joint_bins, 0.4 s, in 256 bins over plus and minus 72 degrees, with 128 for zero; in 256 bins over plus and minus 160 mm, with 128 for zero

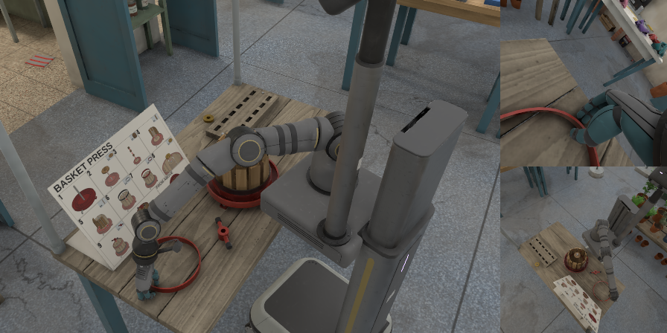R joints -56 77 25 48 -10 44 -47, 240 539 16, 10 -26 -96, -37 89 -28, 19, tips 12 23 104, 17 55 105, 3 55 105. Torso joints 588. Base. Camera -390 820 1108, 49 -52 -70, -73 -69 0

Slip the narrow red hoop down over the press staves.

128 129 128 128 128 128 128 0 131 153 117 127 111 121 128 118 124 128 128 128 128
